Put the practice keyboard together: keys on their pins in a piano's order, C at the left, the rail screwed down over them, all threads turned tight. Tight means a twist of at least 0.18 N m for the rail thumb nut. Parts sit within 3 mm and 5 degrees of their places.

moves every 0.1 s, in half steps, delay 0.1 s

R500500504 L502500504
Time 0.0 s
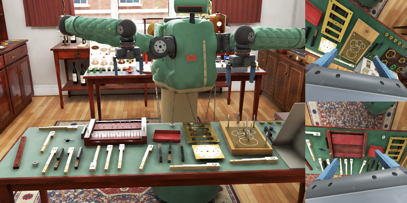C520 R470603616500600500595500531110e382554707 L598609597500600500595500531110e698571673

B500498499
B501493495
B502487490
B502480485
B503474481
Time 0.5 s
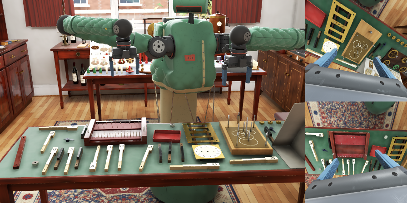C520 R464603616500600500596500529110e378554708 L591609594500600500596500529110e694571669

B504468477
B504462473
B504458469
B504454466
B504452464
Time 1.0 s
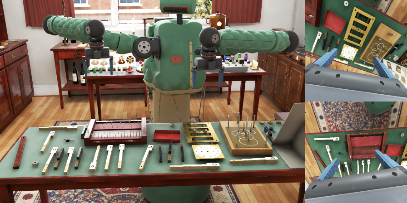C520 R430603619500600500598500520110e355554718 L555609584500600500598500520110e666571650

B505449462
B505450463
B505449463
B505451464
B505451463
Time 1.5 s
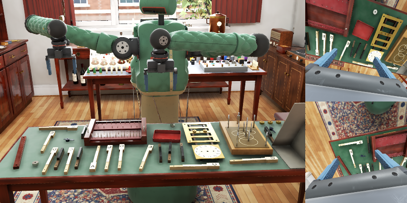C520 R384603628500600500600500506110e324554736 L503609577500600500600500506110e624571627

B504454466
B504458470
L504500503 B504463473
B503468475
B503474480
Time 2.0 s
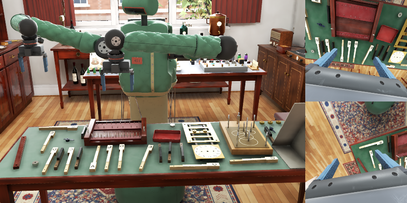C520 R346603641500600500600500494110e299554756 L458609576500600500600500494110e583571611

B502480486
B501486490
hold
hold
hold
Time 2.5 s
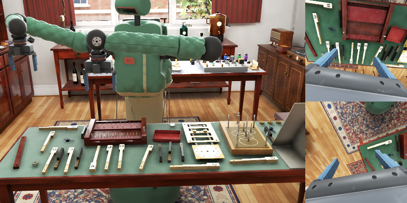C520 R333603647500600500600500490110e289554765 L443609577500600500600500490110e566571607

hold
hold
hold
hold
hold
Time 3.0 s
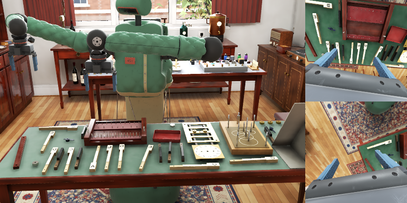C520 R333603646500600500600500490110e289554765 L443609577500600500600500490110e565571607

hold
hold
hold
hold
R500502504
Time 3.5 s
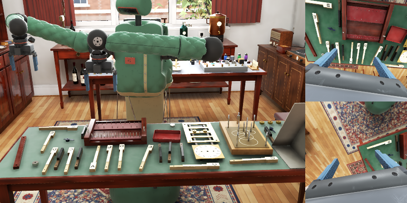C520 R334603646500600500600500490110e289554765 L443609577500600500600500490110e566571607

R500502504
R500502504500498500500
R500504504499496498500
R498506505499496498500
R497508508499496498500
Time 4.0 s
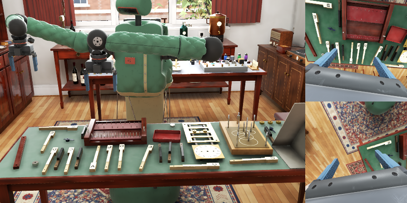C520 R333604647501600500600499492110e289555765 L443609577500600500600500490110e565571607

R497508508499496498500
R498510505499494498500e493522490
R498510505499494498500e491528491
R498512505498492496500e491532491
R498512505498490496500e492528493
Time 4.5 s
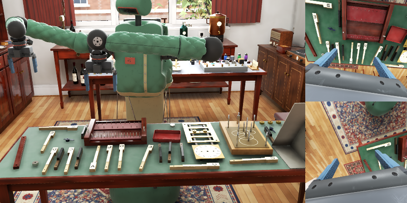C520 R332606647503600499600497497110e288559767 L443609577500600500600500490110e565571607

R499514507498490496500e491534491
R499516507500490496500e490538489
R500516504498490496500e490538489
R502518504498488496500e489542488
R504518503498486496500e488550481
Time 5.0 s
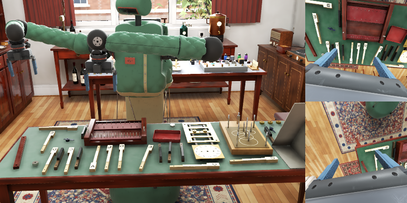C520 R331610648507600498600493507110e287564768 L443609577500600500600500490110e566571607

R505520502498486496500e487556480
R506520499498486496500e488554477
R508520498498484496500e488554477
R512520496497482495500e490550476
R513520495497482495500e491550473
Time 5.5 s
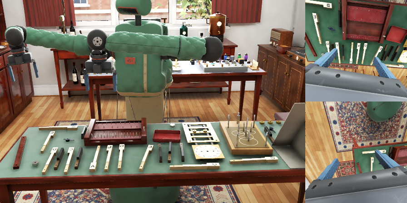C520 R333616647512599498597489521110e285573767 L443609577500600500600500490110e566571607

R515520494498480496500e490552472
R516520492496480497500e491552466
R518518491496480497500e492546468
R521518489496478497500e492546463
R523518488496478497500e493544461
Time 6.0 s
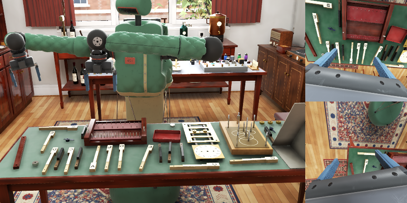C520 R336621644516599498591486539110e283583763 L443609577500600500600500490110e566571607

R527516486496476497500e494542458
R527514486496476497500e495536455
R527514483496476497500
R529512482495476498500
R532512483496476500500
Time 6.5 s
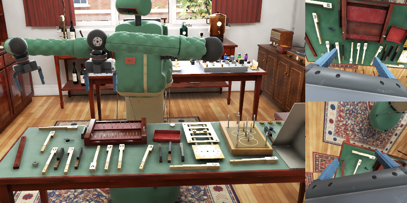C520 R343625640519598499579486559110e282591756 L443609577500600500600500490110e566571607

R530510484496474500500e500522453 Le486502498
R530508484496474500500e500516453
R535506480496470500500e500514444
R538506478496470502500e502512440 Le487502498
R535504480495474503500e503508446
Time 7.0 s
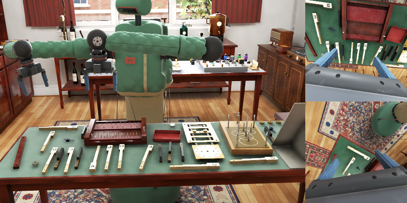C520 R351627635519598500563488576110e282595746 L443609577500600500600500490110e566571607

R532500483495474503500e502506452
R531500486496474505500e504500451
R531500486497476504500e504498451
R528498485497476504500e505494453 Le487502498
R527498486496476505500e505494453
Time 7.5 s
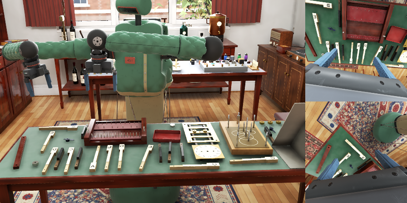C520 R358628630516599500544493589110e283595735 L443609577500600500600500490110e566570607

R525496487497478506500e506492456 Le487502498
R526496489498480505500e508486460
R522496491498480505500e507484462
R522496491498480505500e507484462
R520496492498482505500e507486465
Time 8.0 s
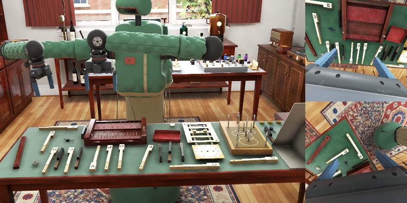C520 R364627626511599501526496597110e284592726 L443609577500600500600500490110e566570607

R518494491498484505500e508486464
R516494492498484505500e507484469
R515494494498484505500e508482471
R513494495498486505500e507484474
R513494495498488505500e507484474
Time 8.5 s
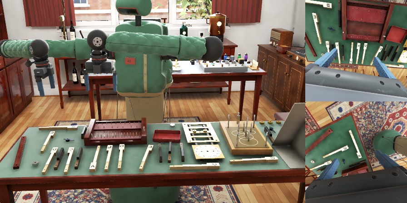C520 R368625623505600501511499599110e285588720 L443610577500600500600500490110e566570607

R512496496497490504500e508490476
R510496497497490504500e506488481
R508496498500492504500e507488478
R508496498500492504500e504488482
R506498499499494503500e505492484
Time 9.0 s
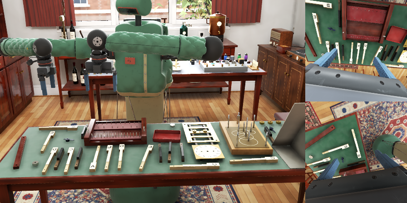C520 R370624622502600500502500600110e286584716 L443609577500600500600500490110e566570607

R504498500499496503500e504492487
R504498500501496502500
hold
hold
R502500504498500501500
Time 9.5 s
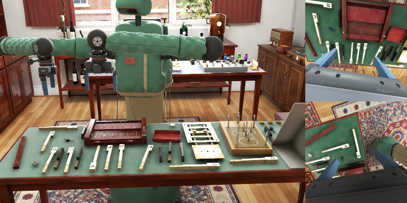C520 R371624621500600501498499600110e287582714 L443609577500600500600500490110e566570607

hold
hold
R503500501
hold
hold
R504500503
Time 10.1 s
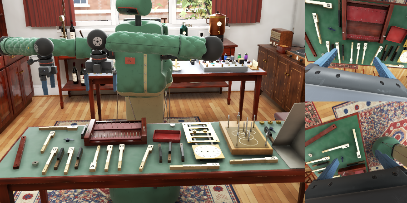C520 R371624621500600500498500600110e287582714 L443609577500600500600500490110e566570607

R505500504
hold
hold
hold
R503510501500500500460 L506506499500484500500
R503526501500500500460 L512512494500464500460
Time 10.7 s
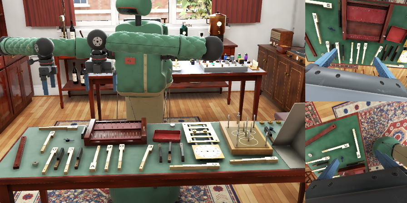C520 R371624622500600500498500600110e287582714 L443609577500600500600500490110e566570607

R501548502500500500460 L524522485500438500460
R502566504500500500460 L534532478500416500460
R504580503500500500466e498520496 L545544470500404500460
R503586501e501514493 L553550463498402501468
R503590501 L561560457498398501500
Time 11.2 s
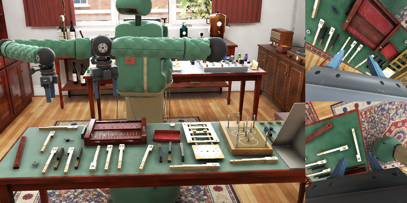C520 R371638622500600500498500600050e287586715 L450616572500600501587499550070e571572608

R503588501 L564564455500398500500
R501584502 L567566451500398500500
R501576502 L567566451500398500500
R502562504 L565566452500398500500e522524504
R502548504 L565566452500398500500
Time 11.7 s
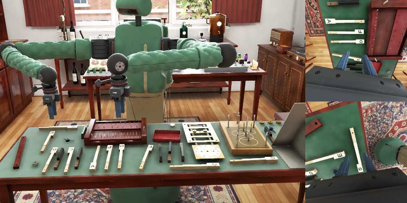C520 R371660622500600500498500600040e287592714 L466633559500600501510499599040e582579610

R501532502 L564564453497400499500
R501522502 L566570454497398499500
R503508501 L556570460500400500500
L551572464500400500500
L538568473498414501500e499526498
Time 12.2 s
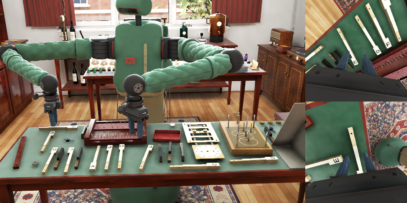C520 R371669622500600500498500600040e287594713 L483651546500600501425500566040e590587612

L530566480498428501500e496526497
L517552489500458500500
L510542497500482500500
L503526501
L503512501
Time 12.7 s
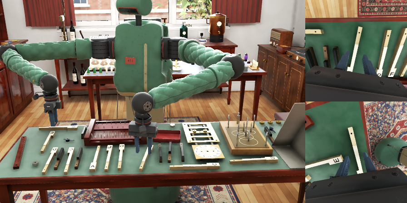C520 R371669622500600500498500600040e287594713 L489667541500600500402500519040e592593613

L501502502499500498500
L502502504
hold
hold
hold
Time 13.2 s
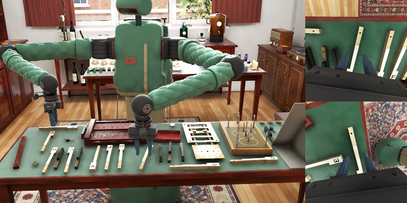C520 R371669622500600500498500600040e287594713 L489669541500600500402500518040e592594613

hold
hold
L504500503
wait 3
L504508503500498500482
L506514503
L506522503499498503500
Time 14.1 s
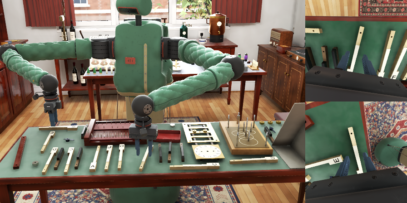C520 R371668622500600500498500600040e287594713 L490670541501600500402501518028e592594613

L504526503
L504522503
L501514502
hold
hold
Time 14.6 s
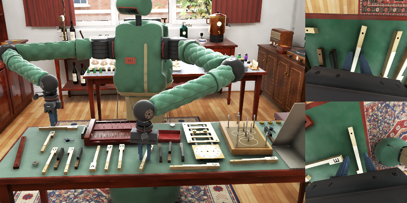C520 R371669622500600500498500600040e287594713 L490675541499600500401499517022e593597613

L504500503500500500478
hold
L503500501
hold
L501500502
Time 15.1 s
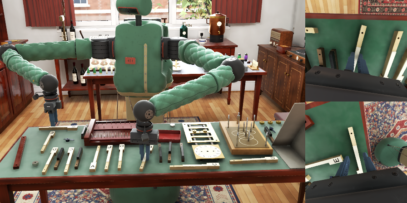C520 R371668622500600500498500600040e287594713 L490674541499600500401499517011e593597613

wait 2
L501482502
L501462502
L502436504
L502422508
L495424521500498500500
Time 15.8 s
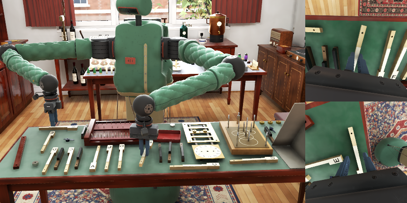C520 R371669622500600500498500600040e287594713 L490667541499600500401499517011e593593614

L488440538500494500500
L479460559502492499500e498474501
L471474578502492499500
L461486602500490500500
L456492618500488500500
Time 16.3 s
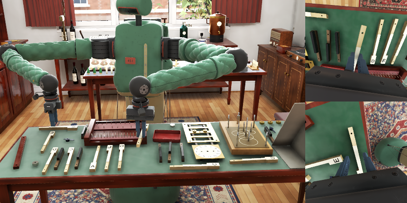C520 R371669622500600500498500600040e287594713 L485652553500600500401500512011e596585615

L455498625500488500500
L454504623502490499500e485498492
L456508615503490501500e479496491
L462512601503490501500
L470516581501490502500
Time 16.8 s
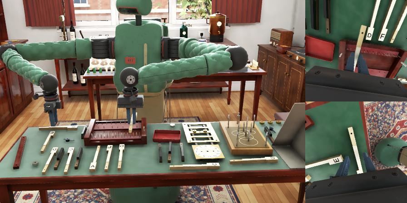C520 R371668622500600500498500600040e287594713 L473651585500600499400500502011e595583615

L476520562500492500500
L487526540
L494530523
L498524510
L502516504
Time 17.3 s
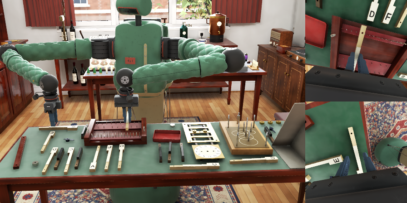C520 R371669622500600500498500600040e287594713 L468657599500600500400500496011e592586613

hold
hold
hold
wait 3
L501502502
L502504504
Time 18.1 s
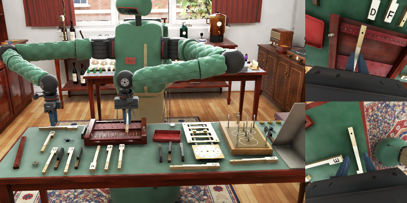C520 R371669622500600500498500600040e287594713 L468659599500600500400500496011e592587613

L504508503501500502500
L504510503
L501512502
L501512502
L501512502
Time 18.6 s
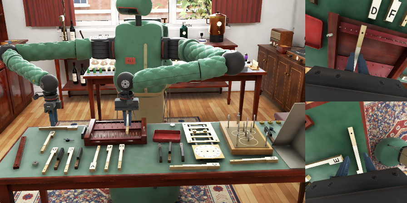C520 R371668622500600500498500600040e287594713 L468661600500600500400500496011e592588613

L503512501
L504512503
L502512504
L501512502
L503512501
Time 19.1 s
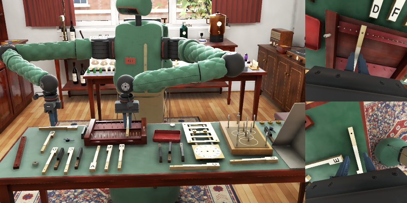C520 R371668622500600500498500600040e287594713 L468664600500600500400500496011e592590613

L503512501
L501512502
L501512502
hold
hold
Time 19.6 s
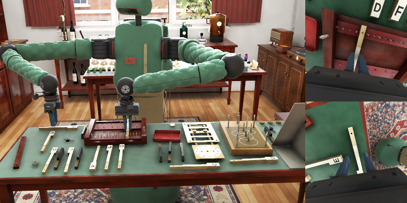C520 R371669622500600500498500600040e287594713 L468667600500600500400500496011e592592613

hold
R500506504500500500482
R500514504
R500522504
R502526504
R501522502
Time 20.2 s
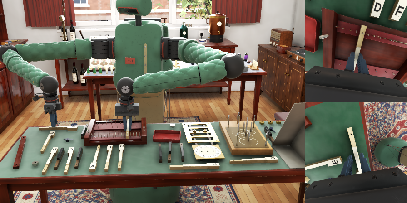C520 R371671622500600500498500600022e287595713 L468667600500600500400500496011e592592613

R501514502
hold
hold
R501500502500498500478 L501500502500500500510
L501500502500500500506
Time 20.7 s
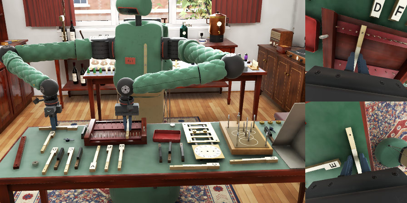C520 R371674622500600500498500600022e287596713 L468667600500600500400500496011e592592613

hold
R503500501
hold
hold
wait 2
R501482502 L504486503e495486498
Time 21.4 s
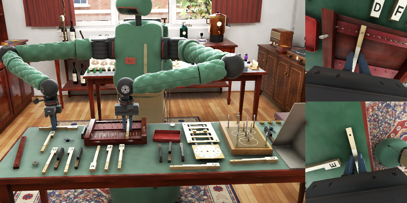C520 R371674622500600500497500600011e287596713 L468667600500600500400500496017e592592613

R501464502 L503472501
R504444503 L501464497
R505438502e502480495 L502468490500500500523
R519440497500492500500e506476481 L500474470
R534452491500480500500 L498482449
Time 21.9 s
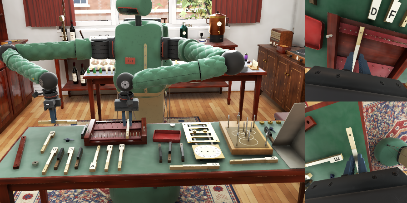C520 R371664622500600500497500600011e286593714 L468660599500600500400500496022e592587613

R557462484500458500500 L499488424
R577468475500440500500 L496488403
R601480470498428501500 L495496383e459500483
R617488466498426501500 L497500373e449500479
R629490462500422500500 L496504371
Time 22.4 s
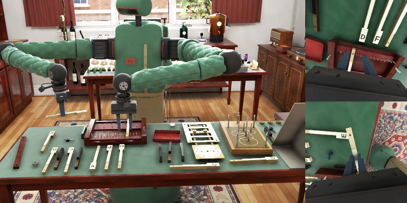C520 R388654617500600500456500590011e292588698 L466657576500600501400500496040e587587611

R631494461500424500500 L496512385
R633494462499424498500e582492376 L496520403
R630494464499424498500e586492385 L498528422
R618494467499426498500e587496398 L500538448e460524485
R606498469499430498500e580504411 L500542470
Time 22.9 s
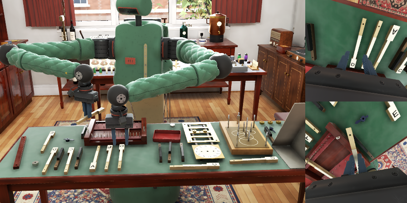C520 R422652605500600500408500538011e312585664 L465661547500600501400500496040e575591607

R585506476497446499500e568506431 L501534488
R568516483498462501500e559508444 L501528497
R542522489500482500500 L501514502
R524524494
R510528497
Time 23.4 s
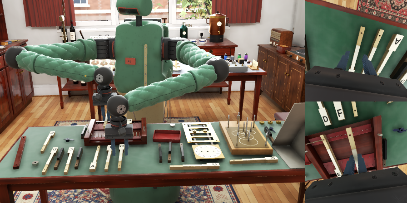C520 R443655599500600500400500495011e328586648 L464669542500600500400500496040e572594606

R503528501
R501516502
R501506502
hold
hold
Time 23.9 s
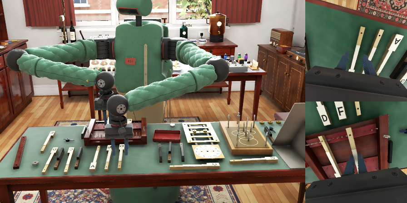C520 R444660598500600500400500495011e329589646 L464669542500600500400500496040e573594606

hold
hold
hold
hold
R500500504
hold
R501500502
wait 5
R504502503
R504504503
R502508504
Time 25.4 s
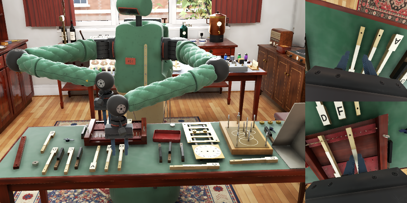C520 R444660598500600500400500495011e329589646 L464669542500600500400500496040e573594606

R502510504
R501512502
R501512502
R501512502
R503512501
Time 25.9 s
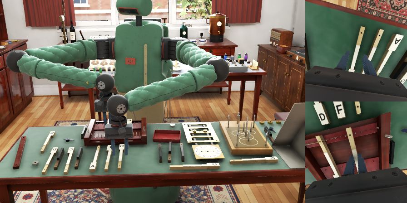C520 R444662598500600500400500495011e329590646 L464669542500600500400500496040e573594606

R503512501
R502512504
R502512504
R501512502
R501512502
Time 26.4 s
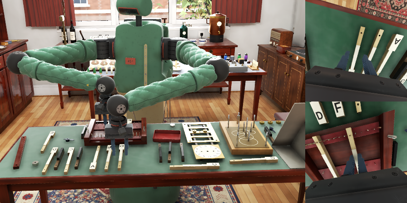C520 R444665598500600500400500495011e329592646 L464669542500600500400500496040e573594606

R501512502
R503508501
hold
hold
L501506502500500500482
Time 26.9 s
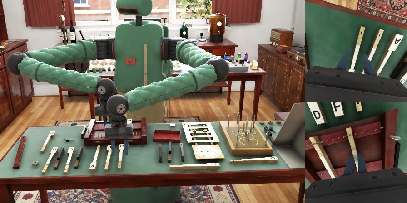C520 R444667598500600500400500495011e330593646 L464669542500600500400500496040e573594606

L502514504
L504522503
L503524501
L501520502
L501514502
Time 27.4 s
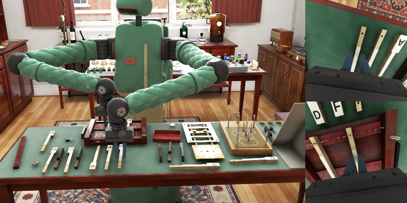C520 R444667598500600500400500495011e330593646 L465673542500600500400500496022e572596606

hold
hold
R502502504498500501510 L501500502500500500478
R502502504498500501506
R501502502
